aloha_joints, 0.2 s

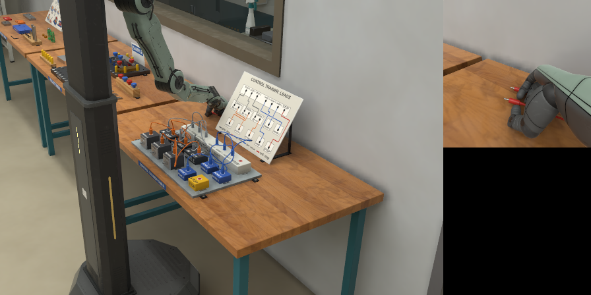R joints -25 21 47 40 -24 -10, 627 364 1, -3 52 -85, 97 22 10, 7, tips 22 37 129, 24 75 130, 8 53 89, -13 49 80. Torso joints 735. Base. Camera -720 -1841 1078, 48 76 -44, 85 -53 1
[-0.431, 0.367, 0.828, 0.702, -0.418, -0.167, 0.06, 0.022, 0.037, 0.129, 0.024, 0.075, 0.130, 0.008, 0.053, 0.089, -0.013, 0.049, 0.080, 0.735, 0.000, 0.000, 0.000]

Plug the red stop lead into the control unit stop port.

[-0.431, 0.376, 0.805, 0.708, -0.419, -0.172, 0.07, 0.023, 0.037, 0.129, 0.023, 0.074, 0.130, 0.008, 0.053, 0.090, -0.014, 0.049, 0.080, 0.735, 0.000, 0.000, 0.000]
